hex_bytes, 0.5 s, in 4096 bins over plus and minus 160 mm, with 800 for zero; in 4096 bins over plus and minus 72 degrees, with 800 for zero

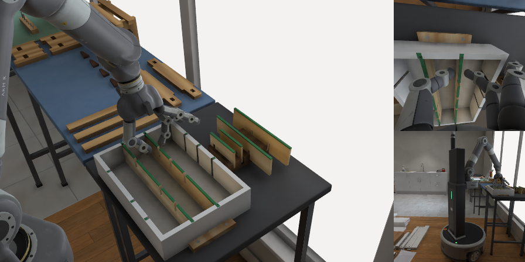R -161 734 874, 18 98 -5, 81 -11 58, 21, tips 0 -23 176, 30 111 168, 0 21 178, -30 125 156. Base. Camera 800, -4 62 78, 100 6 0

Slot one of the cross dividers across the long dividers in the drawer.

7519324C57D382D80BD9D80080F7FC80087779E8008008008007FE80F800800800
